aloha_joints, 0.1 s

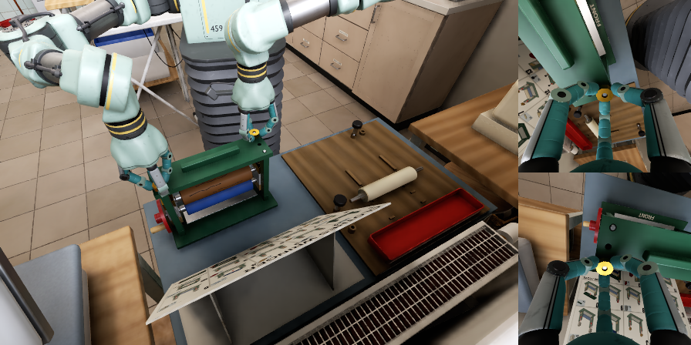R joints 88 33 -82 83 -133 119 99, 568 -196 944, -1 1 -100, -1 100 1, 19, tips 0 -17 145, 15 9 146, -16 8 146. L joints 107 16 -107 108 -103 88 -92, 434 24 945, 0 0 -100, -89 -45 0, 20, tips 0 19 146, 16 -8 145, -14 -8 145. Torso joints 335. Base. Camera 938 -23 1369, -66 7 -75, 13 99 -2
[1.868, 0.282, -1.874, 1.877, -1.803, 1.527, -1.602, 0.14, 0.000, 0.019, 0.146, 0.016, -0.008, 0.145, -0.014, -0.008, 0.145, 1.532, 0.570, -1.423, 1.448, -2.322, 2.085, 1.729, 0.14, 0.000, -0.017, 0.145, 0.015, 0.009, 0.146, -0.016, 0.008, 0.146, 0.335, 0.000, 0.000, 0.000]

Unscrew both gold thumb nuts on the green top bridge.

[1.834, 0.293, -1.829, 1.874, -1.848, 1.583, -0.956, 0.03, 0.000, 0.006, 0.140, -0.002, 0.001, 0.135, 0.001, 0.001, 0.136, 1.592, 0.576, -1.523, 1.450, -2.212, 1.990, 1.118, 0.03, 0.000, -0.006, 0.139, -0.002, -0.002, 0.135, 0.003, -0.002, 0.135, 0.335, 0.000, 0.000, 0.000]
